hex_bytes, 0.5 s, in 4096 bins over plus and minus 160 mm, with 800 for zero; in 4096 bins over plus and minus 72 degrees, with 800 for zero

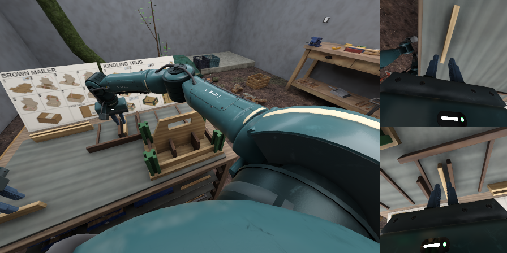R -331 394 459, -9 98 19, -92 -1 -39, 16. L -499 403 115, 1 100 0, -39 0 92, 26. Base. Head -43 43. Camera 489, 0 68 73, 100 0 0

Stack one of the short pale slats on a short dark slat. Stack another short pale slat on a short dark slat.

82A7F58B280F80580BDAF7FF8068F48078127FDC3A800800800800800
